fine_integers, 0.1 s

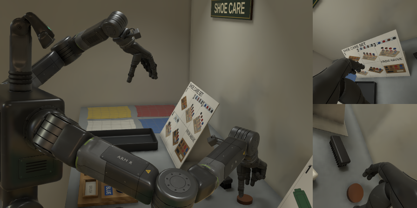R 573 -412 50, 0 0 -100, 94 33 0, 72, tips 15 3 124, 24 90 125, 7 90 125, -10 40 66, -21 39 60. L 481 12 353, 0 0 -100, -100 0 0, 96, tips 15 12 123, 21 -106 124, 4 -106 125, -13 -107 122, -28 -104 102. Base. Camera -312 -1056 602, 61 75 -25, 78 -63 0
57342,-41215,5006,18148,25642,65,7165,1476,337,12433,2379,8994,12549,671,9009,12505,-997,4027,6614,-2143,3882,5957,48078,1222,35325,22220,-22208,-35,9600,1509,1198,12309,2108,-10568,12423,398,-10622,12529,-1253,-10687,12156,-2815,-10439,10221,0,0,0

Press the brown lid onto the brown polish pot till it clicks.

57277,-41199,4428,18151,25645,66,7179,1486,304,12432,2376,9013,12547,668,9028,12507,-998,4026,6618,-2117,3885,5968,48069,1217,35325,22223,-22212,-36,9600,1509,1197,12309,2108,-10568,12423,398,-10622,12529,-1253,-10687,12156,-2815,-10439,10221,5,24,0
